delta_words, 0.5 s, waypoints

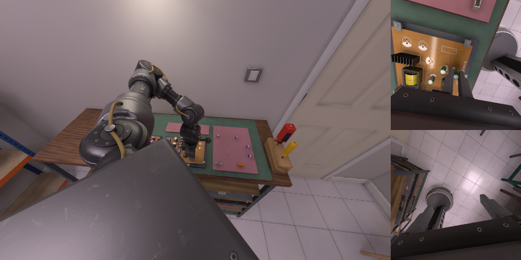R 585 301 -203, 0 100 0, 59 0 -81, 110. L -20 630 392, 0 100 0, -11 0 -99, 12. Base. Head 54 47. Camera 687, 0 73 69, 100 0 0

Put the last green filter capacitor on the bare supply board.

R right 0 L down 7 close 12 B500500500 E499500
